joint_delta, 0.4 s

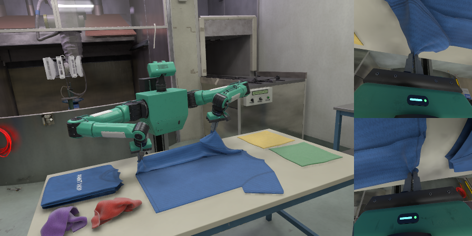R joints 88 73 -91 116 -66 104 -121, 392 -364 876, -49 10 -86, -22 -98 0, 3. L joints 103 29 -97 100 123 -101 59, 484 101 957, -42 9 -91, -22 -97 0, 4. Torso joints 517. Base. Camera 1550 -839 1383, -82 52 -23, 55 83 -7

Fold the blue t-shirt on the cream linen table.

R499523504545469472514497 L507537494599464556546496
